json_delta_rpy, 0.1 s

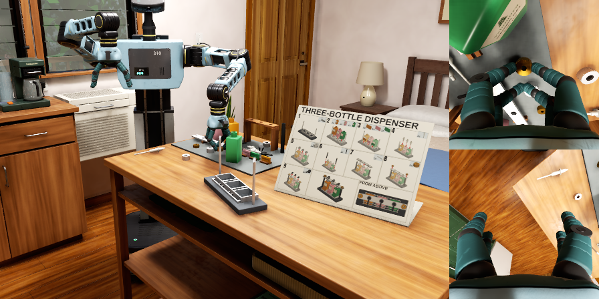R 556 -127 308, 0 0 -100, 0 100 0, 112, tips 19 -66 131, 19 66 131, -19 66 131, -19 -66 131. L 550 275 47, -1 1 -100, 24 -97 -2, 19, tips 19 17 130, 19 -18 130, -19 -5 126, -19 5 126. Base. Camera 2141 81 548, -94 13 -31, 13 99 1

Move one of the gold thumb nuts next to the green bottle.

{"right": {"position": {"x": -0.3, "y": 0.0, "z": 0.2}}, "left": {"position": {"x": 0.1, "y": 0.1, "z": -0.3}, "grip": 0.03}}
